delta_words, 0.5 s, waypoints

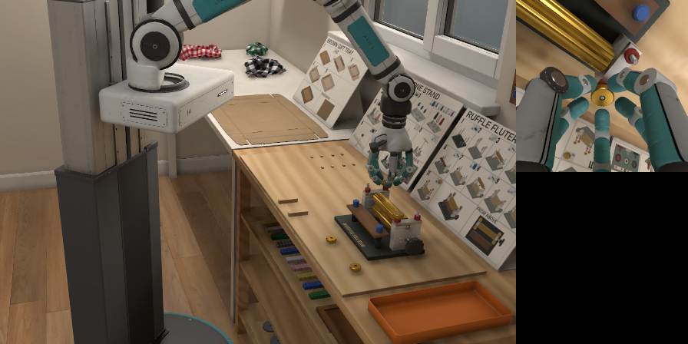R 356 663 1494, 0 100 0, 3 0 100, 31, tips 0 -23 146, 22 -7 146, 14 19 146, -14 19 147, -22 -8 146. Base. Camera 792, 1 40 92, 100 -3 0

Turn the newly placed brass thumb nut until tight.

R right 0 ccw 59 open 1t500500500i500500500m500500501r500500500l500500500 B500500500
